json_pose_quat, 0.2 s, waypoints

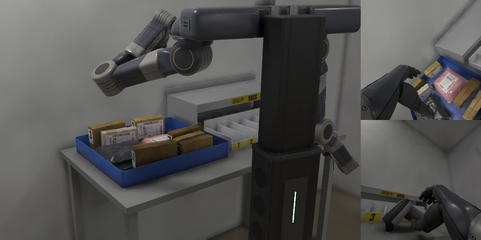R 365 -463 858, 94 28 -20, 29 -33 90, 58, tips 15 10 125, 21 83 125, 4 83 125, -12 84 122, -27 86 109. L 494 173 1158, 0 0 -100, -100 0 0, 96, tips 15 12 123, 21 -106 124, 4 -106 125, -13 -107 122, -28 -104 102. Base. Camera -1013 671 1461, 89 -34 -30, -36 -93 -1
{"right": {"position": [0.365, -0.463, 0.858], "rotation": [0.265, 0.579, 0.517, 0.572], "gripper": 0.058, "thumb": [0.015, 0.010, 0.125], "index": [0.021, 0.083, 0.125], "middle": [0.004, 0.083, 0.125], "ring": [-0.012, 0.084, 0.122], "little": [-0.027, 0.086, 0.109]}, "left": {"position": [0.494, 0.173, 1.158], "rotation": [0.001, 0.707, -0.707, -0.002], "gripper": 0.096, "thumb": [0.015, 0.012, 0.123], "index": [0.021, -0.106, 0.124], "middle": [0.004, -0.106, 0.125], "ring": [-0.013, -0.107, 0.122], "little": [-0.028, -0.104, 0.102]}, "base": [0.000, 0.000, 0.000]}

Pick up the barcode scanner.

{"right": {"position": [0.376, -0.460, 0.853], "thumb": [0.015, 0.010, 0.124]}, "left": {"position": [0.494, 0.172, 1.158]}}
